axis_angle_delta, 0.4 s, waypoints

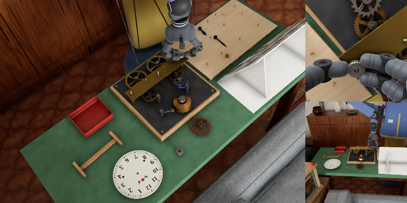R 622 -144 911, 0 0 -100, -41 -91 0, 14, tips 0 -22 159, 15 15 160, -15 15 160. Camera 1396 -490 1929, -52 13 -84, 39 91 -10

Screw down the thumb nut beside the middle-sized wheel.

position: 0.0 0.0 0.0; rotation: 0.00 0.00 -1.00 44.9; gripper: 0.0; thumb: 0.0 0.5 -0.2; index: 0.0 -0.5 -0.2; middle: 0.0 -0.4 -0.2
